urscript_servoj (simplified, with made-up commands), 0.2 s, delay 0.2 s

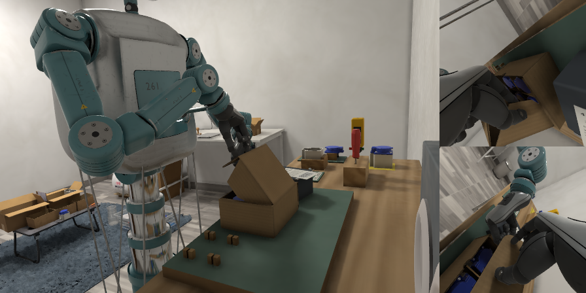R joints 38 19 -58 122 39 -79 -20, 352 26 979, 29 -1 -96, 3 100 0, 33, tips 15 14 124, 15 80 125, 6 44 74. L joints 4 41 -40 122 44 -34 -113, 384 81 920, 89 -31 -34, 43 82 38, 2, tips 18 -32 124, 17 -52 126, 6 -45 63. Torso joints 390. Base. Camera 701 -682 1139, -50 85 -18, 87 49 -8
right: servoj([0.6645, 0.3349, -1.0054, 2.1317, 0.6879, -1.3743, -0.3443])
right: rq_move(167)
right: set_thumb([0.015, 0.014, 0.124])
right: set_index([0.015, 0.080, 0.125])
right: set_middle([0.006, 0.044, 0.074])
left: servoj([0.0679, 0.7112, -0.7001, 2.1359, 0.7663, -0.5915, -1.9745])
left: rq_move(251)
left: set_thumb([0.018, -0.032, 0.124])
left: set_index([0.017, -0.052, 0.126])
left: set_middle([0.006, -0.045, 0.063])
set_torso([0.390])
set_base([0.000, 0.000, 0.0000])

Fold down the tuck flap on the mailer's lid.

right: servoj([0.6612, 0.3397, -1.0033, 2.1269, 0.6934, -1.3656, -0.3512])
right: rq_move(166)
right: set_thumb([0.015, 0.013, 0.125])
left: servoj([0.0701, 0.7136, -0.7002, 2.1365, 0.7697, -0.5935, -1.9752])
left: rq_move(224)
left: set_thumb([0.016, -0.028, 0.124])
left: set_index([0.016, -0.062, 0.125])
left: set_middle([0.006, -0.045, 0.068])
set_base([0.000, 0.000, 0.0001])
